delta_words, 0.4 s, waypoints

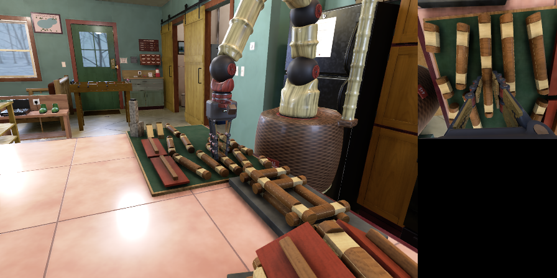R 43 297 798, 0 100 1, -93 0 -36, 24. Camera 331, 0 30 95, 100 -1 0

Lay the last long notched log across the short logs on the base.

R right 7 up 28 near 8 ccw 5 close 24
